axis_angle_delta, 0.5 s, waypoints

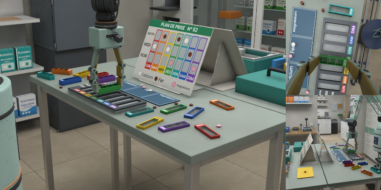R 668 309 63, 0 1 -100, -100 1 0, 105. Base. Camera -242 -1112 546, 58 76 -30, 79 -61 -1

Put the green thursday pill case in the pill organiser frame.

position: 0.0 0.1 -0.3; rotation: -0.89 -0.44 0.16 0.5; gripper: 9.6
base: 0.0 0.0 0.0
